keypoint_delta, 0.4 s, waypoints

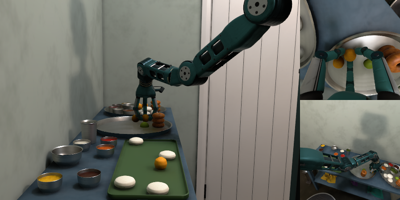R -18 293 1409, 0 100 0, 6 0 -100, 30, tips 0 -24 152, 20 12 152, -20 12 152. Base. Camera 323, 0 15 99, 100 -1 0

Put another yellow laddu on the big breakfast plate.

R500504499500500485498500515t500504498i495497498m505497498 B500500500
